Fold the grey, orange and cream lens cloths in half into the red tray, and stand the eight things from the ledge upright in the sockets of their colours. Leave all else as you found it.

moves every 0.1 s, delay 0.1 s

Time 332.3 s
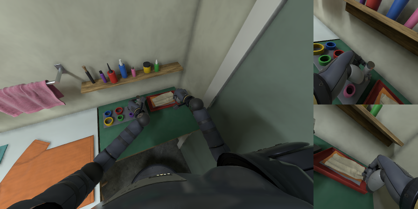C554 R533645368481591537473459587000t521544580i518548624m506544574r490540566l477539559e579630258 L470643363522550584597500475010t516471624i515436625m507455563r490458556l478458551e434627253

L500505499
L500505500
L500505500
L500505500
L500504500
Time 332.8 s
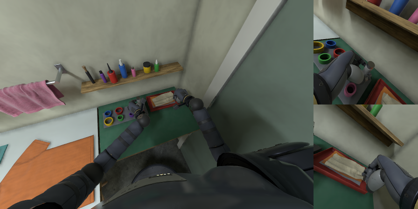C554 R533645368481591537473459587000t521544580i518548624m506544574r490540566l477539559e579630258 L470646362522550584597500474010t516471624i515436625m507455563r490458556l478458551e435628253

Lt499492498
L500500500
hold
L500500500500500500500
hold
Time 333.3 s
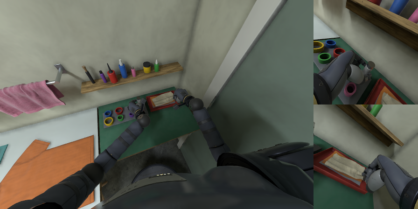C554 R533645368481591537473459587000t521544580i518548624m506544574r490540566l477539559e579630258 L470646363522550584597500474010t516471624i515436625m507455563r490458556l478458551e435628253

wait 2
Lt500495499i501506499
Lt500499500i500501500
Lt500501500i500499500
Lt500503500i500498500
Lt500504500i500497500
Lt500506500i500493500m500500502r500501501l500501501
Lt500507500i500492500m500501506r500503503l500500503
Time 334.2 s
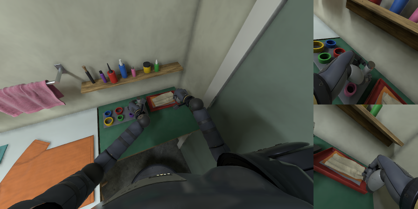C554 R533645368481591537473459587000t521544580i518548624m506544574r490540566l477539559e579630258 L470646362522549584597500474016t516475624i515433625m507455563r490458556l478458551e435628253

Lr500502506l501502505
Lt499504500m500500506l500501503
Lm499500506l501502504
Li500499500r500500502
Lm500500503r500500502l501501503
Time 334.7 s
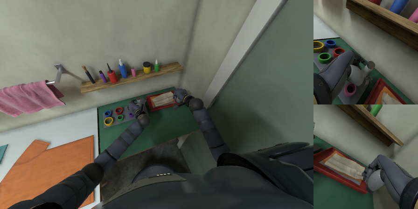C554 R533645368481591537473459587000t521544580i518548624m506544574r490540566l477539559e579630258 L470646362522549584597500474026t515482624i515425625m506456572r490460562l478461557e435628253

Lr500500502
Lr500500502
Lr500500502l500500501
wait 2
L498498493
L495496485
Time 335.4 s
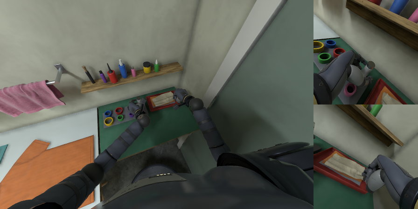C554 R533645368481591537473459587000t521544580i518548624m506544574r490540566l477539559e579630258 L470646362522549584597500474026t515482624i515425625m506456574r490460566l479461560e435628253

L492492476
L490487472
L485483476500498500500e483502484
L478479484500497500500
L475475488499497500500
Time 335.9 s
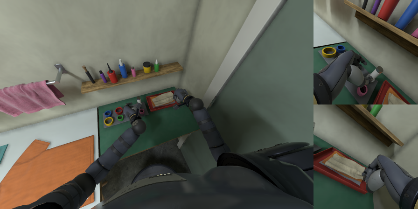C554 R533645368481591537473459587000t521544580i518548624m506544574r490540566l477539559e579630258 L464640351521550584597500476026t515482624i515425625m506456574r490460566l479461560e429630244

L473473487499497500500
L473471486500496500500
L473470486500496500500e483495495
L473469487499497500500e482494498
L472469488499497500500e483494498
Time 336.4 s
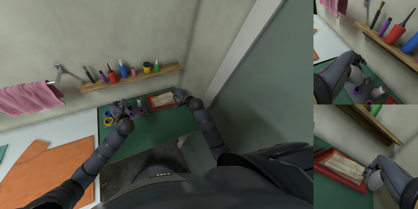C554 R533645368481591537473459587000t521544580i518548624m506544574r490540566l477539559e579630258 L449625343516551585598500482026t515482624i515425625m506456574r490460566l479461560e420629240

L472470488500496500500e485495498
L472470489500496500500e485494500
L470470490499497500500e483492501
L467468492499497500500e481491503
L464467494500497501500e480489505
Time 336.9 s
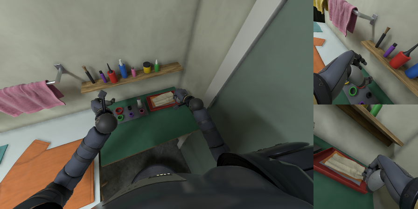C554 R533645368481591537473459587000t521544580i518548624m506544574r490540566l477539559e579630258 L433609337511552585599499487026t515482624i515425625m506456574r490460566l479461560e411625239

L463468497500496501500e481488507
L464470500499496500500e483487509
L467472504499497500500e485487511
L472477508500497500500e489488514
L478482513500497500500e494490516
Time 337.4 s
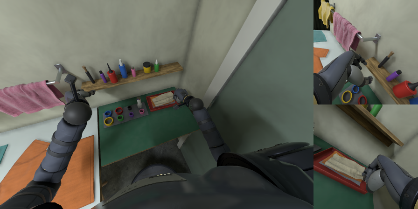C554 R533645368481591537473459587000t521544580i518548624m506544574r490540566l477539559e579630258 L415593337506553585600500493026t515482624i515425625m506456574r490460566l479461560e401619243

L486488520500497500500e500492520
L494492526e504493522
L500496526e506495521
L502498522
L502500513
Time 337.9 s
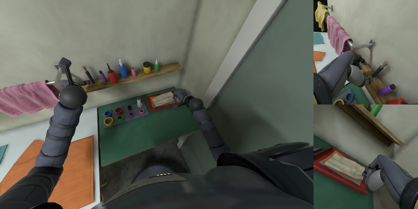C554 R533645368481591537473459587000t521544580i518548624m506544574r490540566l477539559e579630258 L410588349503553585600500496026t515482624i515425625m506456574r490460566l479461560e401614253

hold
hold
hold
L500500501t500496500i500505500
L500500504
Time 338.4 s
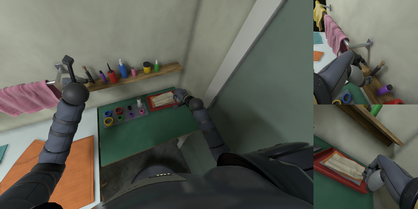C554 R533645368481591537473459587000t521544580i518548624m506544574r490540566l477539559e579630258 L410588351503553585600500496026t515482624i515425625m506456574r490460566l479461560e402614256

L500500505t500496500i500505500
L500500506t500501500i500501500
L501500506t500496500i500505499m500500499r500500499l500500499
L501500506t500498500i500501500m500500501r500499500l501500500
L500500505t500497500i500504500m499500500
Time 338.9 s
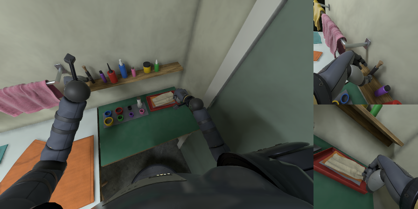C554 R533645368481591537473459587000t521544580i518548624m506544574r490540566l477539559e579630258 L410588354503553585600500496018t515477624i516432625m507456574r490460565l478461559e403614257

L500500505t500494499i500507499m500500498r500499498l500499498
L500500506t500499500i500499500m500500501r500500501l500499500
L500500506499500500500m500500501
L501500506t500503501l500500501
L501500506i499498500
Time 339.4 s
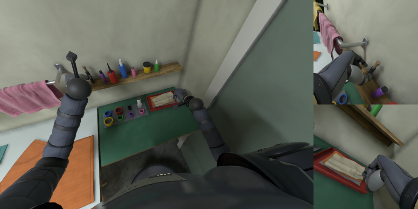C554 R533645368481591537473459587000t521544580i518548624m506544574r490540566l477539559e579630258 L410588357503553585600500496015t515474624i516432625m506456574r490460566l479460559e404613260

L500500505
L500500505
L501500506
L501500506
L500500506
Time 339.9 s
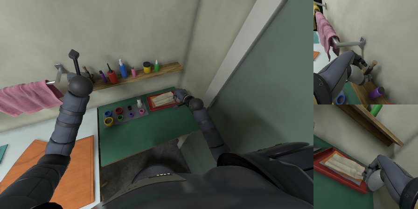C554 R533645368481591537473459587000t521544580i518548624m506544574r490540566l477539559e579630258 L411588360503553585600500496018t515476625i515431625m506456574r490460567l478460559e405612262

L500500505
hold
hold
Lt500497500i500501500
Lt500494500i500504500
Lt500494500i500504500
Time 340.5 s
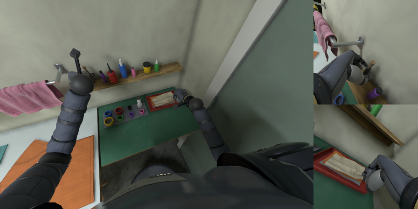C554 R533645368481591537473459587000t521544580i518548624m506544574r490540566l477539559e579630258 L411588362503553585600500496016t515475625i515431625m506456574r490460567l478460559e406612263

Lt500494500i500505500
Lt500495500i500505500
Lt500495500i500505500
Lt500495500i501505500
Lt500497500
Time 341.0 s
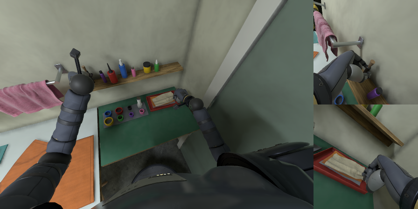C554 R533645368481591537473459587000t521544580i518548624m506544574r490540566l477539559e579630258 L411588362503553585600500496004t515467625i515438626m506456574r490460567l478460559e406612263

Lt500496498i501504498m500500499r500500499
Lt500491497i501508497m500500497r500500497l501500498
Lt501489496i501509497
Lt501490497m500500497r500500497l501500497
Lm500500497r500500497
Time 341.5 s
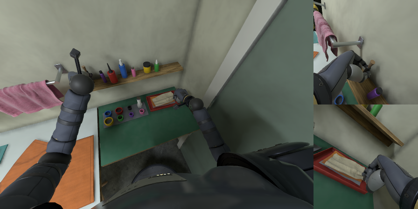C554 R533645368481591537473459587000t521544580i518548624m506544574r490540566l477539559e579630258 L411588362503553584600500496002t515465624i516439625m506456572r490460564l479460558e406612263

Li501509497m500500497r500500497l500500498
Lm500500497r500500497l500500498
hold
Lm500500497r500499497l500499498
hold
L500497498m500500497r500499497l500499498e496497500
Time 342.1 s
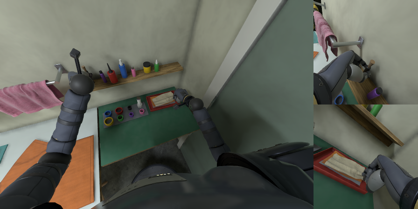C554 R533645368481591537473459587000t521544580i518548624m506544574r490540566l477539559e579630258 L411588362503553585600500496002t515465624i516439625m506456567r490459559l479460554e406612263

L501493495
L504492488501500501500m500499497r500499498l500499498
L508494480
L511496474500500500500
L513498472t502491497r499498499e499506489
